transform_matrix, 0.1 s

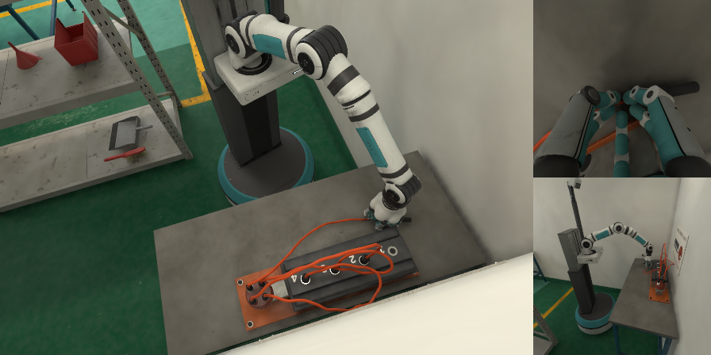R 724 91 822, 1 0 -100, 95 -30 1, 21, tips 0 -17 146, 16 -6 145, 12 16 147, -11 14 147, -17 -6 146. Base. Camera 853 -335 1828, -42 16 -89, 52 85 -9
matrix: 0.305 0.952 0.010 0.724 0.952 -0.305 0.002 0.091 0.005 0.009 -1.000 0.822; gripper: 0.021; thumb: 0.000 -0.017 0.146; index: 0.016 -0.006 0.145; middle: 0.012 0.016 0.147; ring: -0.011 0.014 0.147; little: -0.017 -0.006 0.146
base: 0.000 0.000 0.000

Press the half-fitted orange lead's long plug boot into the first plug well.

matrix: 0.305 0.952 0.011 0.725 0.952 -0.305 0.002 0.091 0.005 0.010 -1.000 0.822; gripper: 0.027; thumb: 0.000 -0.020 0.147; index: 0.025 -0.006 0.147; middle: 0.013 0.018 0.146; ring: -0.013 0.017 0.146; little: -0.020 -0.007 0.146
